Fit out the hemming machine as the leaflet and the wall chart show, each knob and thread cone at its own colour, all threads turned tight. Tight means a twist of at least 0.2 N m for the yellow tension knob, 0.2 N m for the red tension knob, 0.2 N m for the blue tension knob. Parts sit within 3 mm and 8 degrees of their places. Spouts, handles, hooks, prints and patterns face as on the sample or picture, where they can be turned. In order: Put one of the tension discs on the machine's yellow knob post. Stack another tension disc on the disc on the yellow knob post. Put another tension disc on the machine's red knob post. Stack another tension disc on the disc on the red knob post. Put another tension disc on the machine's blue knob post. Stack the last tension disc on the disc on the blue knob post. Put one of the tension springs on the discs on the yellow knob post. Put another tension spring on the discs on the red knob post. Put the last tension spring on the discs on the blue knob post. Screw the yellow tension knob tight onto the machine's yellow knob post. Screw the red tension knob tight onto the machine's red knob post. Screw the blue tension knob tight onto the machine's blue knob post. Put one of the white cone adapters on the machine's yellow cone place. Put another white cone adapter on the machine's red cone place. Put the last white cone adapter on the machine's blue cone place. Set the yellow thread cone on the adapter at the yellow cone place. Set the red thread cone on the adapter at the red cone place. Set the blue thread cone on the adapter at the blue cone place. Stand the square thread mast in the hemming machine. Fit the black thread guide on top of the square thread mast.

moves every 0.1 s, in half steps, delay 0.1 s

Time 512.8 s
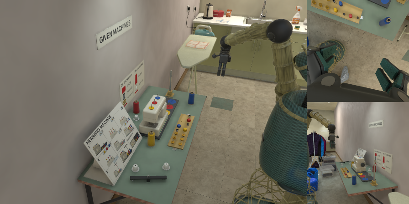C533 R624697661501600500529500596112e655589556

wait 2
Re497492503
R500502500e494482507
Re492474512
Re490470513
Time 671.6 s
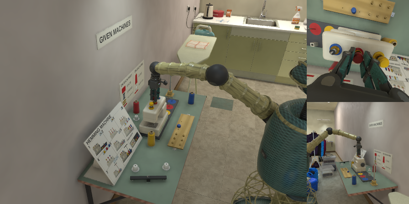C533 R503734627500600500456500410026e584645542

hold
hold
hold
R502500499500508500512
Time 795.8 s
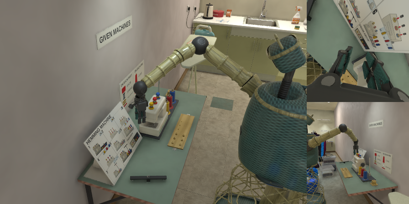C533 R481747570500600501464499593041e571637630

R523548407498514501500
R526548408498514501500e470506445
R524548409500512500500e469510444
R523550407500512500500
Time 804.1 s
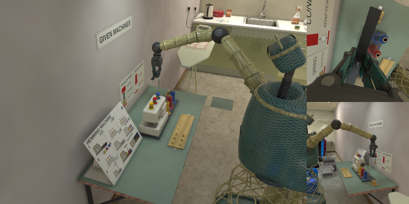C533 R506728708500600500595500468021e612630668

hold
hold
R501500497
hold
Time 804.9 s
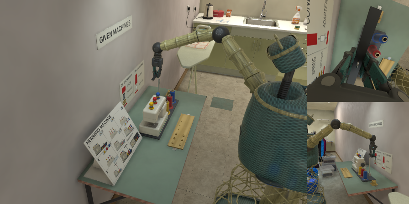C533 R508729705500600500595500468021e615628667

R522502469
R519502472
R514504481
R505504491
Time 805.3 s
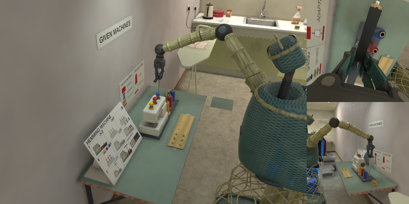C533 R512729700500600500595500469021e618624667

R501506497
R500508500
R500506500
R499508498
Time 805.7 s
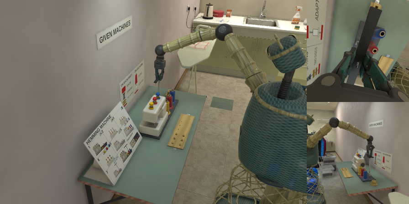C533 R512730700500600500595500469021e618625667

R499510498
hold
hold
R502504499
R501500497
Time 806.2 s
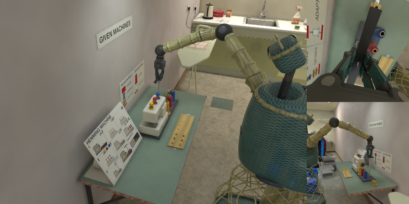C533 R512730699500600501595500469021e618624667

R497500499
hold
R498500496
R501502493e504500505
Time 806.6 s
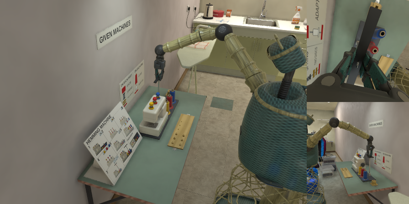C533 R511730699500600500595500469021e617624666

R505502496e507502506
R507502501e504502505
R502502506e500504504
R496502506e494506502
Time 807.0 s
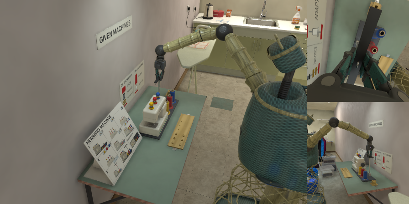C533 R512731699500600500595500469021e618625667

R494500501e493504499
R497498493e497500497
R501498491e501496497
R506498493e504496500
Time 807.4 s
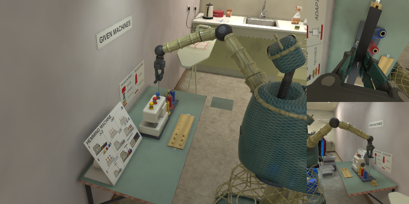C533 R511731699500600500595500469021e618625667

R504502498e502500504
R501506502
R499506503
hold
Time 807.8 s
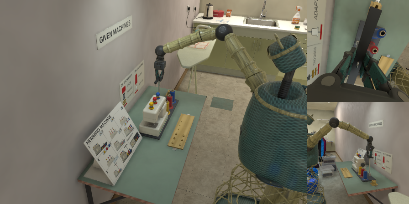C533 R512732699500600500595500469021e618625667

hold
hold
R498512501
R498524501
R498528501
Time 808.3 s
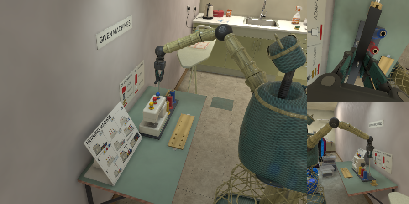C533 R511733699500600500595500469021e617626668

R500526500
R500522500
R502528499
hold
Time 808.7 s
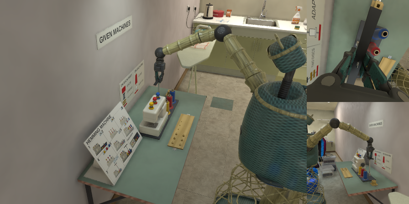C533 R511736699499600501595501469021e616627668

hold
R501530502
hold
R501526502
R501516502
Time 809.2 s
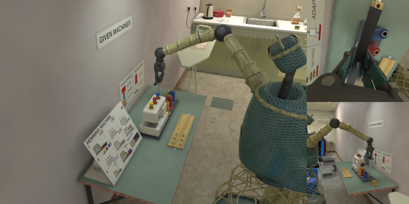C533 R511736699500600501595501469021e616627667

R501504502499500498519e504506505
R501502502e504506505
Re502502504
hold
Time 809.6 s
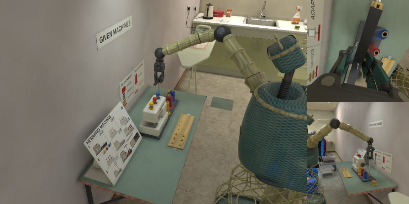C533 R511736700500600501595500469040e616627668

R500494496
R501484497
R500468500
R499448498
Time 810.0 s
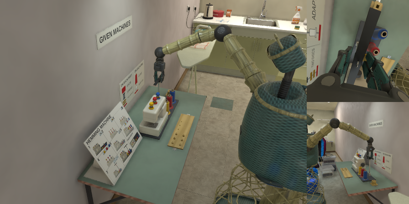C533 R511733700500600501595500469040e617626667

R500436496
R501430497e517478493
R502432499e517482495
R501446502
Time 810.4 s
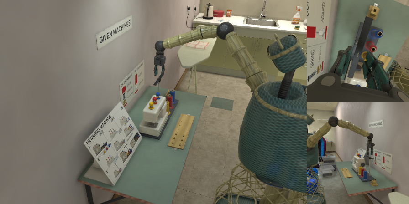C533 R511719700500600501595500469040e620621666

R499462498
R498480496
hold
hold
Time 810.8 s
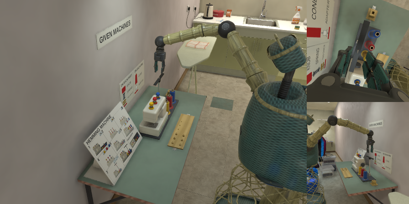C533 R511713700500600501595500469040e621619664

hold
hold
R501498497
R500498496
hold
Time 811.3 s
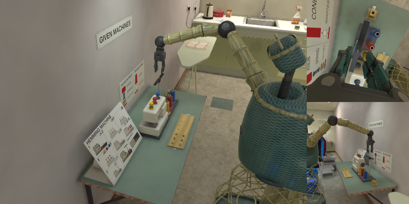C533 R511713700500600501595500469040e621619664

hold
hold
hold
hold
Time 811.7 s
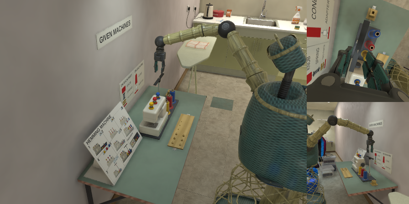C533 R511713700500600501595500469040e621619664

hold
hold
hold
hold
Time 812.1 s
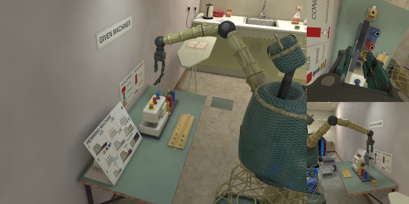C533 R511713700500600501595500469040e621619664

done
